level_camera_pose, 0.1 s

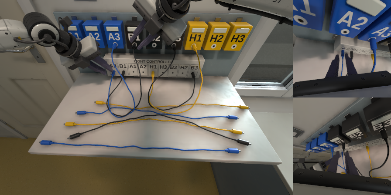R -32 185 436, -47 68 56, 72 66 -19, 23. L -174 320 468, 33 80 50, 90 -43 10, 23. Base. Camera 407, 0 73 69, 100 0 0
R492546359453568556572566481023 L457580367533580550590457510023 B500500500

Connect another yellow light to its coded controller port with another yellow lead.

R505546355465574557572561466023 L455577364524583551589461522023
